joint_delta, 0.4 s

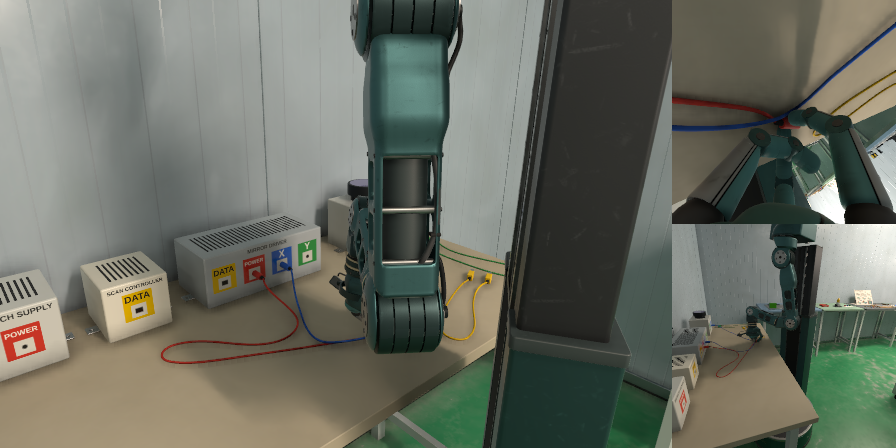R joints 68 -18 122 9 -106 84, 99 -207 830, -45 -25 -86, -74 -43 52, 21, tips 0 29 106, 13 7 150, -10 6 149. Torso joints 732. Base. Camera -23 573 1324, 28 -90 -33, -95 -30 0

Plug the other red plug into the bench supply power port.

R500501532501472505485t500500498i486492492m518490487 B500500500
